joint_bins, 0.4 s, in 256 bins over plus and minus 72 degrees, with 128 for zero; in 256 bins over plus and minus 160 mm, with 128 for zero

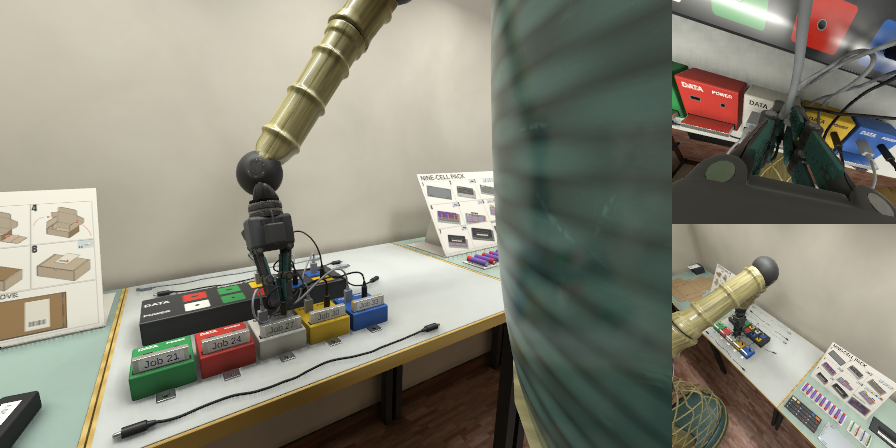R joints 113 26 28 110 -56 -40 -113, 599 -166 854, -27 9 -96, -35 -94 1, 10. Torso joints 755. Base. Camera 153 178 1096, 65 -74 -20, -75 -66 -2

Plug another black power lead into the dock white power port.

126 127 128 127 128 129 128 0 128 128 128 128
